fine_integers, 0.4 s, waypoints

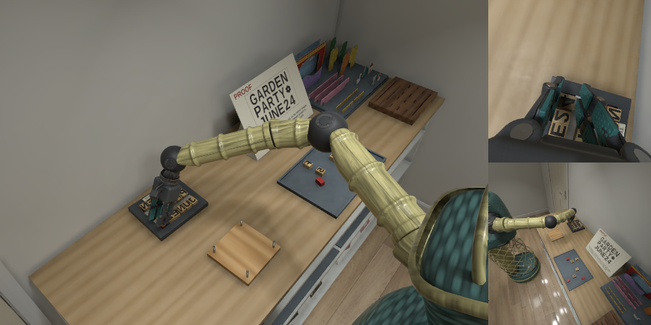R 902 -26 71, -1 43 -90, 100 4 1, 31. Base. Camera 124 343 1149, 50 -50 -71, -70 -71 1
90198,-2612,7071,-19380,-20126,-4421,3102,0,0,0

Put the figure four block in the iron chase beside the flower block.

90291,-2650,5280,-19384,-20118,-4419,2324,19,14,-5
